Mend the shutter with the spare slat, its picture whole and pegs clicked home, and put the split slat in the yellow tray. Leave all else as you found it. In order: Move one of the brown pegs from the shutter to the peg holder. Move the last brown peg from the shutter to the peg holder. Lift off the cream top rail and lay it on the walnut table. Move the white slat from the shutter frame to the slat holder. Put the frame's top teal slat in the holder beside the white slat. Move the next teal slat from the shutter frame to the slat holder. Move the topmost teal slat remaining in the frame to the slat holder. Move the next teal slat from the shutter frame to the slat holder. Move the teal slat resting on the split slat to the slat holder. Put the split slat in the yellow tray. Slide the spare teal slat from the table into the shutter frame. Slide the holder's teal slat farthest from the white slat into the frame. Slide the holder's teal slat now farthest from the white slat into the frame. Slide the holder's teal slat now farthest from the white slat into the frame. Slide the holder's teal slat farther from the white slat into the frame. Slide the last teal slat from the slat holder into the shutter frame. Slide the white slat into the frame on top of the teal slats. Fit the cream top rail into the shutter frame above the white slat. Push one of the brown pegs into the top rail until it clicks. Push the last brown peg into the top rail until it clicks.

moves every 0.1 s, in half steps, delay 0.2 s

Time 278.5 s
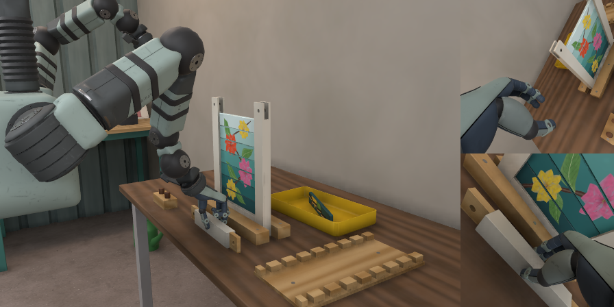C512 R485600493500600500587500550019t513525606i519556608m503556609r492534555e476493449 L449510559500600500401500484030t513482604i520439605m505439605r492466555e362480555

R500476497
R498450499
R499420502
R501398506
R503388510e477438443
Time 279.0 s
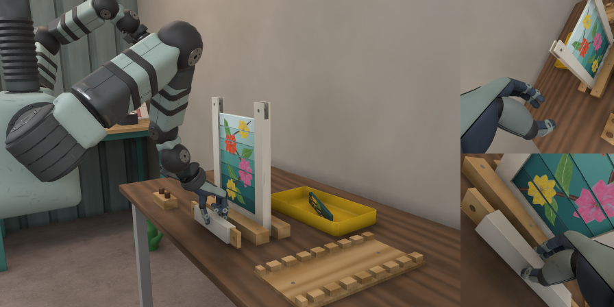C512 R485595493499600500587500550019t513526606i519557608m503557609r492534555e475489447 L449510559500600499401500484030t513482604i520439605m505439605r492466555e362480555

R504388515e475446447
R505388516e471452452
R505388516e467458456
R505388516e466464462
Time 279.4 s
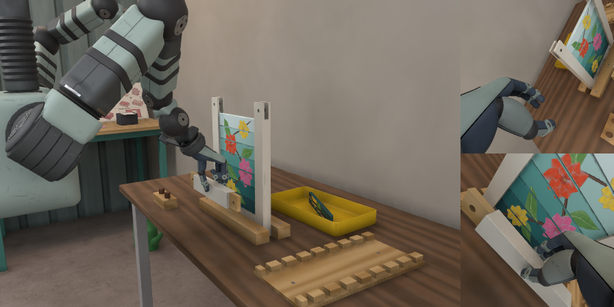C512 R486573495500600500587500550019t513526606i519557608m503557609r492534555e469476436 L449510559500600500401500484030t513482604i520439605m505439605r492466555e362480555

R505386516e466470468
R508386516
R509388514
R509390514
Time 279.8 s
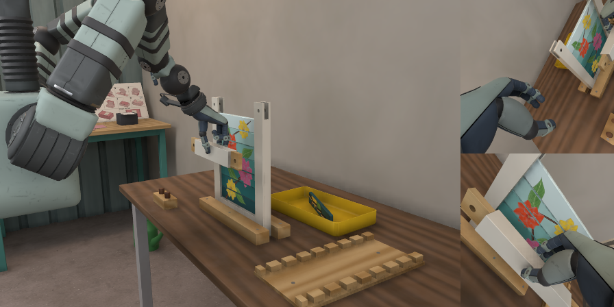C512 R487549499500600500587500550019t513526606i519557608m503557609r492534555e462467427 L449510559500600499401500484030t513482604i520439605m505439605r492466555e362480555

R512390514500502500500
R517392517
R523398522
R544428537
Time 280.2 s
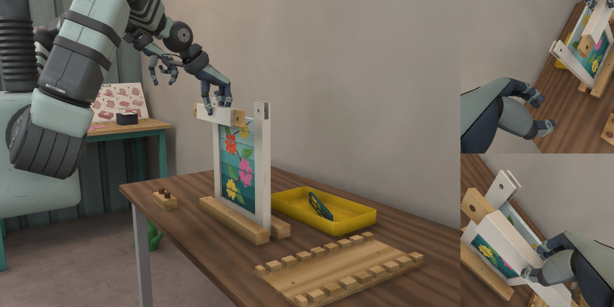C512 R490525503500600500587500550019t513526606i519557608m503557609r492534555e454463424 L449510559500600500401500484030t513482604i520439605m505439605r492466555e362480555

R561464549
R555498543
R536514526
R516512509
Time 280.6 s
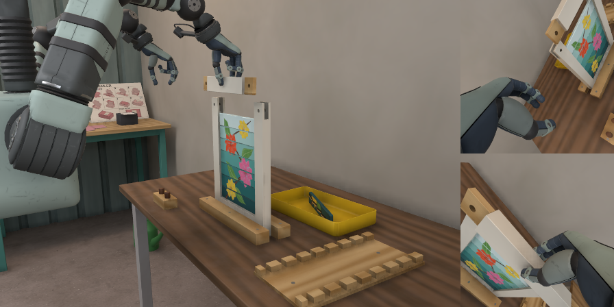C512 R499510511499600500587501550019t513526606i519557608m503557609r492534555e450464435 L449510559500600500401500484030t513482604i520439605m505439605r492466555e362480555

R502502497
hold
hold
R501502498500500497500
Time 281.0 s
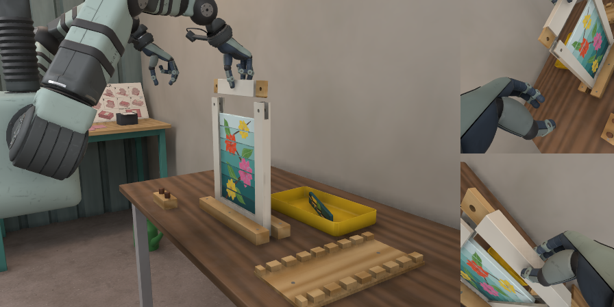C512 R504513515500600500587500549019t513526606i519557608m503557609r492534555e452467439 L449510559500600500401500484030t513482604i520439605m505439605r492466555e362480555

R500504497499498494500
R498504496499498492500
R498502496499498492500
R497508498
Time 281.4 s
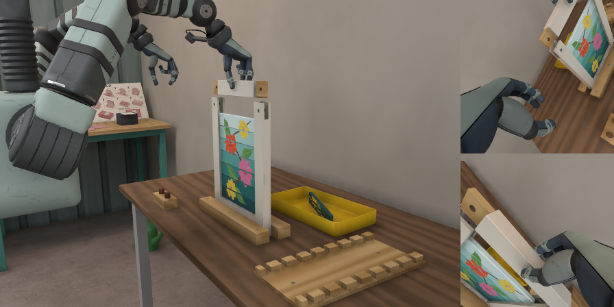C512 R504513515502600499587499550019t513526606i519557608m503557609r492534555e452467439 L449510559500600499401500484030t513482604i520439605m505439605r492466555e362480555

R497512498
R497508500
R498504503
R497506500502500501500
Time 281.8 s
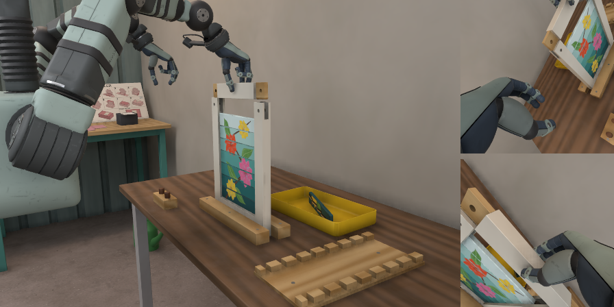C512 R503515515505600499586496551019t513526606i519557608m503557609r492534555e452467438 L449510559500600500401500484030t513482604i520439605m505439605r492466555e362480555

R498510496505500504500
R499512494
R501510496503500502500
hold
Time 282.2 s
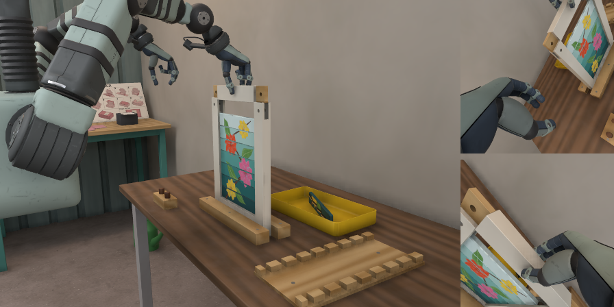C512 R503517515504600500586496550019t513526606i519557608m502557609r492534555e453467438 L449510559500600500401500484030t513482604i520439605m505439605r492466555e362480555

hold
hold
hold
hold
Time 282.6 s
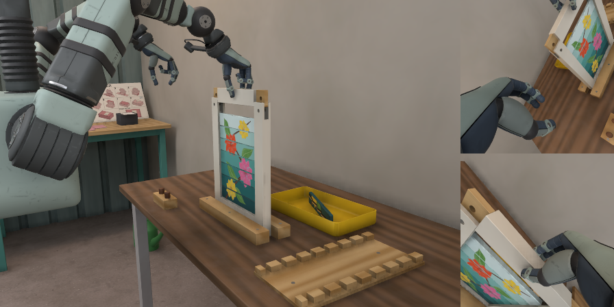C512 R503518515503600501586497550019t513526606i519557608m502557609r492534555e454467437 L449510559500600499401500484030t513482604i520439605m505439605r492466555e362480555

R499498494
hold
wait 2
R500514497
R500528497
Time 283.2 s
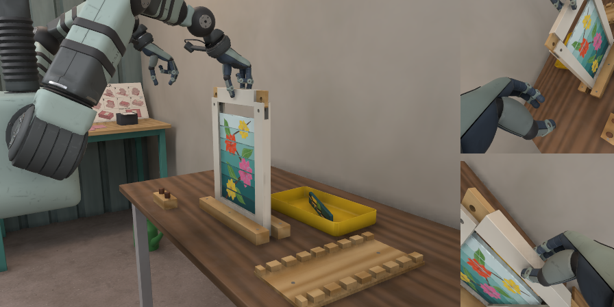C512 R504518515503600501586497550019t513526606i519557608m503557609r492534555e454467437 L449510559500600500401500484030t513482604i520439605m505439605r492466555e362480555

R500536497
R500530497
R500518497
hold
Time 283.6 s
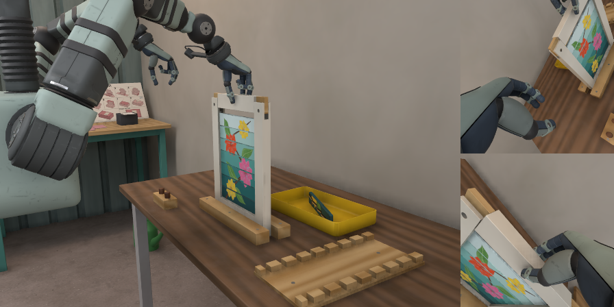C512 R504523515503600501586497550019t513526606i519557608m503557609r492534555e456468436 L449510559500600500401500484030t513482604i520439605m505439605r492466555e362480555

hold
R500502497 Lt500501500i500498501m500501500
Lt500507501i499492502m499507497
Lt500517501i496482501m499518483
Lt500524500i495476499m500523467
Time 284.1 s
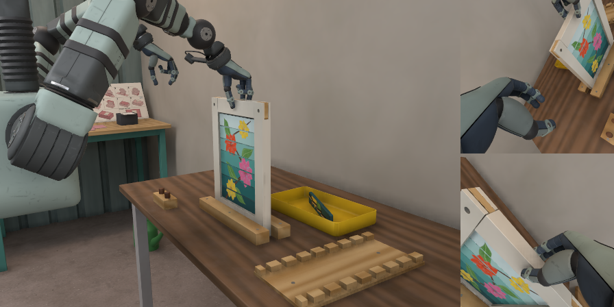C512 R503526515503600502586496550019t513526606i519557608m503557609r492534555e457468436 L449510559500600500401500484030t513482604i520439605m505439605r492466555e362480555

Lt500522498i494480497m501516463
hold
Lm501502491
Lm500500496
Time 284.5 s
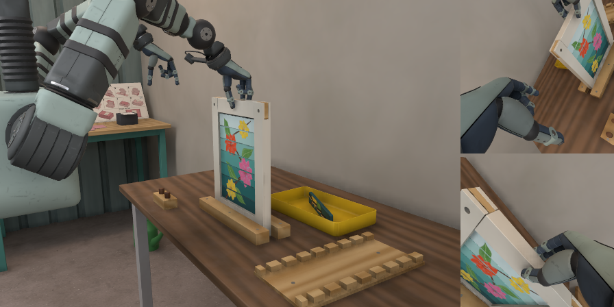C512 R503526515503600502586496550019t513526606i519557608m503557609r492534555e457468436 L449510559500600500401500484053t512504605i515415605m505463574r492466555e362480555

hold
Rt499502499i500494499m500494498 Lt500498501i500503501
Rt500499500i500499500m500499500 Lt500494501i500506501
Ri500501500m500501500 Lt500491501i500510501
Rt500501500 Lt500488501i500510501
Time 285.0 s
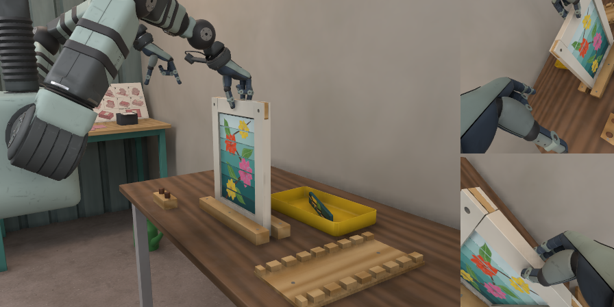C512 R503526515503600502586496550019t513525606i519557608m502557609r492534555e457468436 L449510559500600500401500484060t512510603i513412604m505463562r492466555e362480555

Rt500501500i499502500m500502500 Li500510500
Rt500500499i499502500m500502500 Li499511500
Rt500497499i498504499m500504499 Lt500496499i500511500
Rt500494499i500505498m501503498 Lt500494499i500511500
